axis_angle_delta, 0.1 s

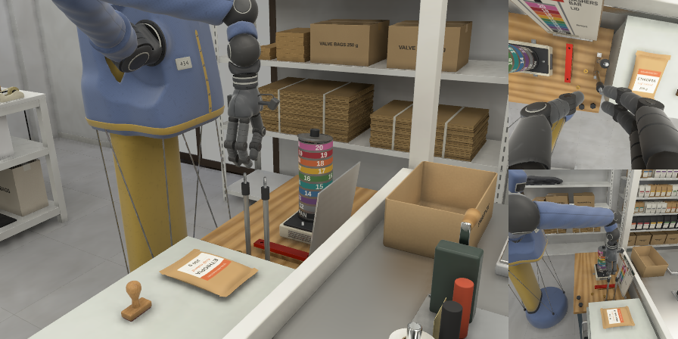R 698 -457 1116, -1 1 -100, 8 -100 -1, 31, tips 0 -27 177, 15 26 178, -15 25 178. Base. Camera 1409 -1475 1556, -53 77 -36, 83 55 -4

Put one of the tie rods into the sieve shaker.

position: 0.0 -1.6 -0.4; rotation: -0.07 -0.04 1.00 5.7; gripper: 3.1; thumb: 0.0 0.0 0.0; index: 0.0 0.0 0.0; middle: 0.0 0.0 0.1
base: 0.0 0.0 0.0
